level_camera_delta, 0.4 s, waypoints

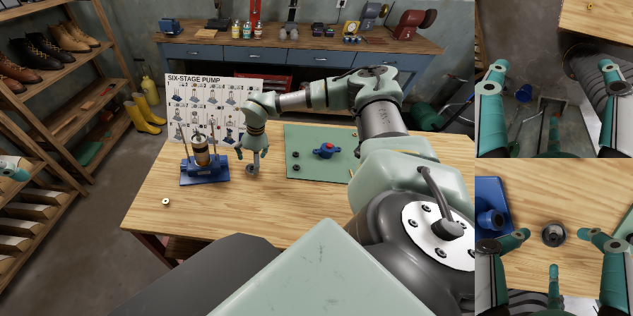R 61 565 493, 0 100 -1, 92 -1 -39, 84, tips 0 -50 146, 43 25 146, -43 25 147. L -412 245 137, 0 100 0, 82 0 57, 142, tips 0 82 147, 71 -41 147, -71 -41 147. Base. Head -35 48. Camera 640, 0 74 67, 100 0 0

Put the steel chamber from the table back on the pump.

R500514500500500500501t500500500i500500500m500500500 L499500499500500500500 B500500500
